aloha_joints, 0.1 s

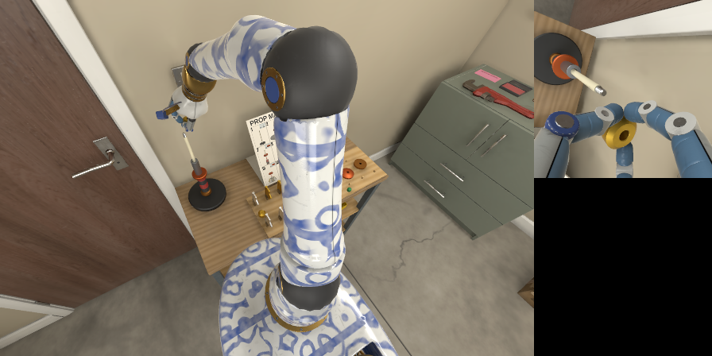R joints 21 16 25 103 16 35 -1, 599 73 401, 46 28 -84, 89 -20 42, 24, tips 0 -8 146, 9 5 146, -35 22 148. Torso joints 593. Base. Head -29 54. Camera 4 116 868, 51 -28 -81, -48 -88 0
[0.362, 0.275, 0.437, 1.798, 0.271, 0.608, -0.018, 0.17, 0.000, -0.008, 0.146, 0.009, 0.005, 0.146, -0.035, 0.022, 0.148, 0.593, 0.000, 0.000, 0.000, -0.499, 0.948]

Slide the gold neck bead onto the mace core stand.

[0.307, 0.250, 0.424, 1.842, 0.225, 0.558, 0.046, 0.07, 0.000, -0.003, 0.143, 0.009, 0.005, 0.146, -0.024, 0.014, 0.146, 0.593, 0.000, 0.000, 0.000, -0.498, 0.946]
